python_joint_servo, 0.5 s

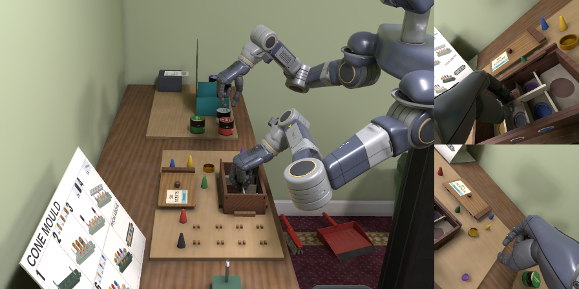R joints 61 72 -57 109 67 -92 20, 481 -250 218, 0 0 -100, 96 27 0, 6, tips 15 32 125, 16 61 125, 6 43 75, -10 40 66, -21 39 60. L joints 17 68 -95 107 25 -96 93, 450 9 59, 8 2 -100, -99 -9 -8, 0, tips 15 -39 124, 24 -52 126, 7 -54 125, -10 -42 56, -22 -41 51. Torso joints 509. Base. Camera 602 1225 755, -5 -91 -42, -100 4 4
right.servo_j([1.060, 1.252, -0.991, 1.908, 1.164, -1.607, 0.344])
right.gripper.move(0.006)
right.move_thumb(0.015, 0.032, 0.125)
right.move_index(0.016, 0.061, 0.125)
right.move_middle(0.006, 0.043, 0.075)
right.move_ring(-0.010, 0.040, 0.066)
right.move_little(-0.021, 0.039, 0.060)
left.servo_j([0.294, 1.179, -1.653, 1.873, 0.444, -1.681, 1.621])
left.gripper.move(0.000)
left.move_thumb(0.015, -0.039, 0.124)
left.move_index(0.024, -0.052, 0.126)
left.move_middle(0.007, -0.054, 0.125)
left.move_ring(-0.010, -0.042, 0.056)
left.move_little(-0.022, -0.041, 0.051)
torso.move(0.509)
base.move(0.000, 0.000, 0.000)

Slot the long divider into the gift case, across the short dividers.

right.move_index(0.016, 0.062, 0.125)
left.servo_j([0.299, 1.167, -1.667, 1.866, 0.430, -1.668, 1.625])
left.move_thumb(0.018, -0.056, 0.118)
left.move_index(0.021, -0.043, 0.122)
left.move_middle(0.006, -0.046, 0.121)
left.move_ring(-0.011, -0.042, 0.057)
left.move_little(-0.021, -0.041, 0.052)
